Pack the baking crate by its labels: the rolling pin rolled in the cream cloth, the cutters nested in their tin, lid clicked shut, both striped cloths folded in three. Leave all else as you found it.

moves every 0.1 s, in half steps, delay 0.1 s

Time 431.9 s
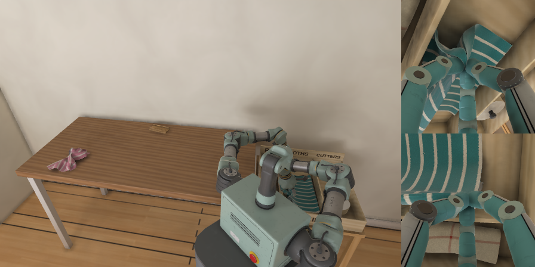C533 R617760494537593506436530430000t500494647i506504648m490504646e634679438 L629760555537593500558477578000t500505648i509491648m494496648e538704540

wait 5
R492496498501500504500 L492494500
R484494500503500507500 L483494502501500502500
R473494502506500512500 L472492504501500504500
R467494502506498512500 L466492504501500506500
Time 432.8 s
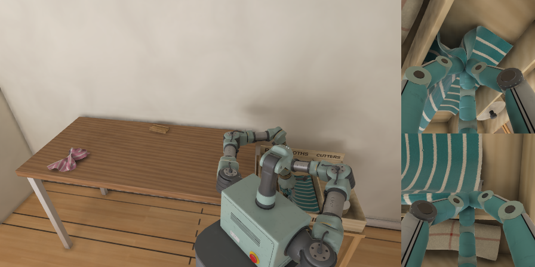C533 R615760494535593507435529430000t500494647i506504648m490504646e635679438 L628760556537593500558477578000t500505648i509491648m494496648e537704541

R463494502507498514500 L462492505501500506500
R462494503507498514500 L460492505501500506500
R460492503507498516500 L460494505501500506500
R462494503507498516500 L462494505
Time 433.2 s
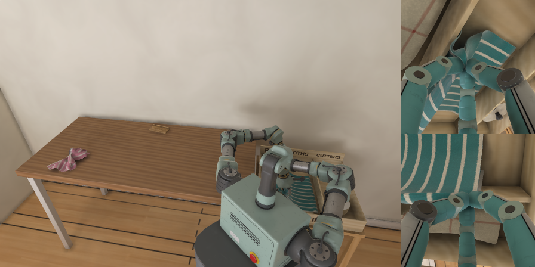C533 R609759496527596511434527430000t500494647i506504648m490504646e636681438 L622759557534594500558479578000t500505648i509491648m494496648e533703541

R469494501505500514500 L469494503501500504500
R477496501504500509500 L477494503
hold
L494496499500500502500
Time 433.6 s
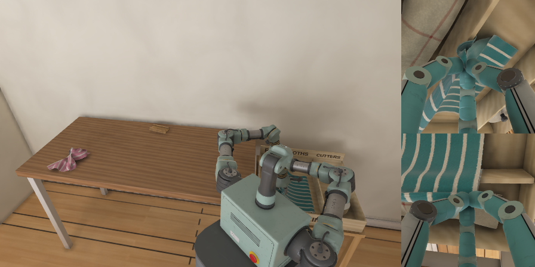C533 R604759496520597513432524431000t500494647i506504648m490504646e637683437 L616758558532595500559480578000t500505648i509491648m494496648e529702542

hold
hold
hold
hold
L499496498
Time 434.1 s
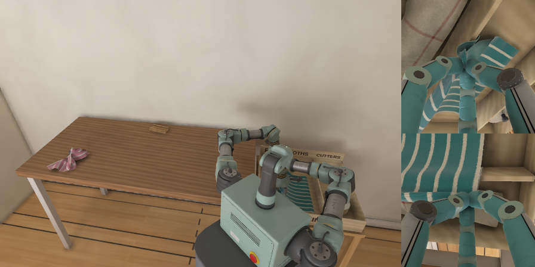C533 R603759496520597514432524430000t500494647i506504648m490504646e637683437 L616758558531595500559481578000t500505648i509491648m494496648e529701542

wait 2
R505496495498500500500 L507496496502500500500
R516498493496500499500 L516498493504500499500
R529500492494500499500 L529500490508500500500
R539502491493502496500 L540502489512498501500
R545502490491502496500 L546502486514498501500
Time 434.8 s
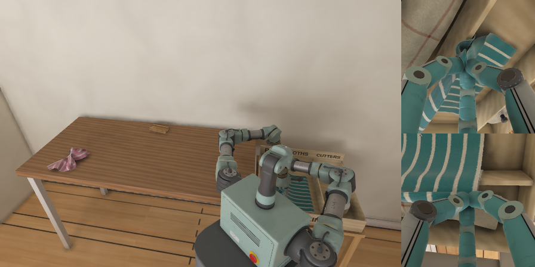C533 R605759496520597512432523430000t500494647i506504648m490504646e637683437 L618758558531595501559480578000t500505648i509491648m494496648e531702542

R548500489489502495500 L549500485515498499500
R548502487491502496500 L548502487513498499500
R546504486492500498500 L546504486511498498500
R548508487 L548506489
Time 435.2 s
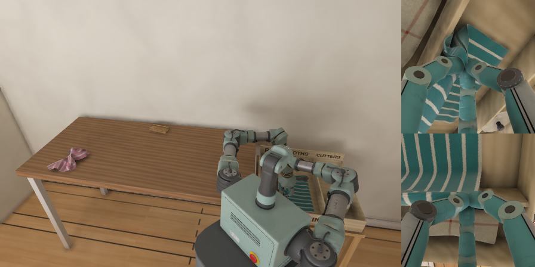C533 R613759495523597506432520429000t500494647i506504648m490504646e639682436 L626759556531595509558474577000t500505648i509491648m494496648e538702541

R548510489 L546508488504500499500
R548510489 L548510489502500499500
R546510488500500502500 L546510488
R546512486 L546512488
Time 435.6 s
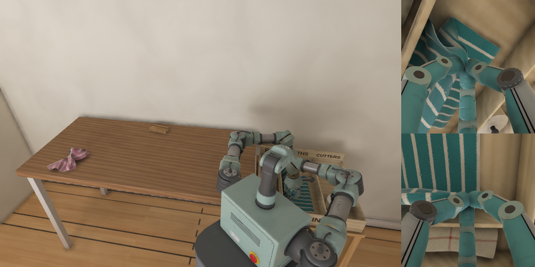C533 R621761493523597504432519429000t500494647i506504648m490504646e643683433 L633761555531594512558471576000t500505648i509491648m494496648e546703539

R544516486 L544514490502500499500
R542520487500500502500 L542520489503500497500
R542522489 L540522489
R540524489 L537524490
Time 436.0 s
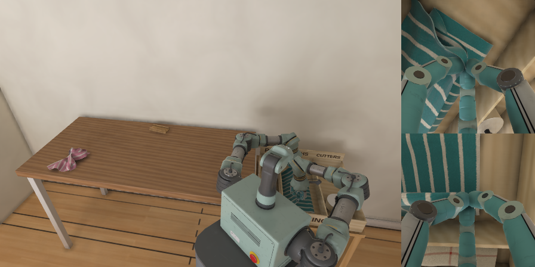C533 R630764492522597504432518429000t500494647i506504648m490504646e647685430 L642764553532594513558470576000t500505647i509491648m494496648e554705536

R540526489500502502500 L539524491500500498500
R540526489 L539526491
R540528489500500502500 L537528490500500498500
R538530488500500502500 L537530490
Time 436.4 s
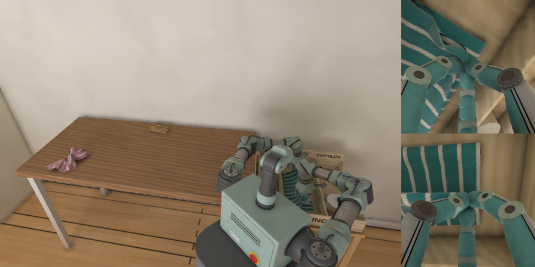C533 R637769490521598504431517429000t500494647i506504648m490504646e650688427 L649769552532594513557470576000t500505647i509491648m494496648e560708533

R535532490 L535530490
R533532489500500502500 L533530491
R533534489500500502500 L533532491
R531534489 L531534491
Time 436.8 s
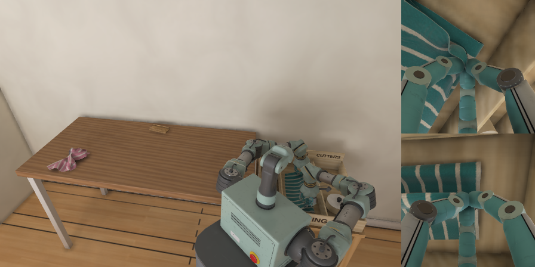C533 R642774489520598503431516429000t500494647i506504648m490504646e653692425 L655774551533594513557470576000t500505647i509491648m494496648e567711530

R531536491501500504500 L530534493
R525532491 L522530493
R518524494 L516524493
R510514494500500502500 L507514496
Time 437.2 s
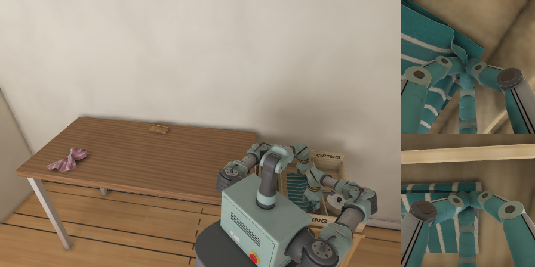C533 R648781488518598503431515429000t500494647i506504648m490504646e655697423 L661781550533594513557470576000t500505647i509491648m494496648e573715525

L503504497
hold
hold
hold
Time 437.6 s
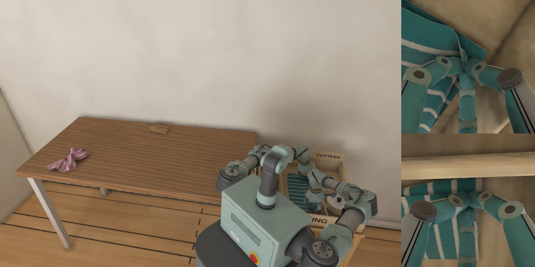C533 R650783488517599503431514429000t500494647i506504648m490504646e655699422 L662783549533594513557469576000t500505647i509491648m494496648e575716523

R501498496 L500496498
R505498497 L505496497
R507498496 L507494496
R509498496 L507494496
L505494497
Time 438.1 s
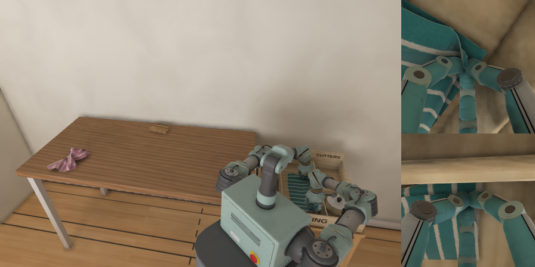C533 R650783488517599503431514429000t500494647i506504648m490504646e655699422 L663783549533594513557469576000t500505647i509491648m494496648e576716523

hold
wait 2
Li479515486
Rt500508494i487492490m513494492 Lt500491493i486511490m513508490
Rt500494498i502501496m500501497 Lt500506497i500504496m498500496
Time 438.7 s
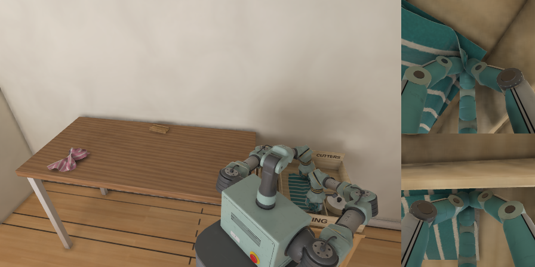C533 R651783488517598503431514429000t500494647i506504648m490504646e655699422 L664783549533594513557469576000t500505647i509491648m494496648e577716522

Rt500485500i512507499m492507500 Lt500516499i509498499m488494499
Rt500484501i514509500m490508501 Lt500517500i511496500m486491501
Lt500513501i510495501
Rt500496500i505503501m496503501 Lt500504501i504498501m495497501
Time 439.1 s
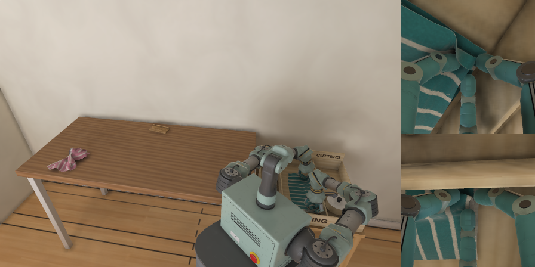C533 R651783488517599503431514429023t500479647i516509646m483510646e655699422 L664783549533593513557469576024t500521646i517490646m483490646e577716522

hold
Lt500499500
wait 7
R499494496 L497494495
R499480496 L495478495
R497460497 L493460494
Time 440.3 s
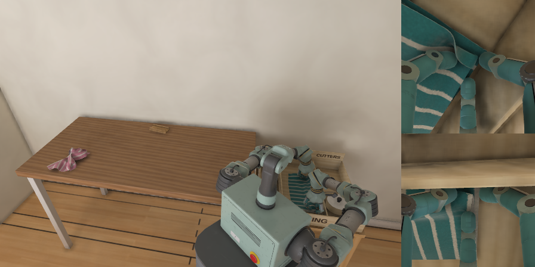C533 R651783488517599503431514429029t500477646i519511647m481511646e655699422 L664783549533593513557469576029t500522646i519489647m481489647e577716522

R494438499 L491434494
R490422498 L485422492500498502500
R484414496500498502500 L482412490497496503500
R482412496499498504500 L476410490497494505500
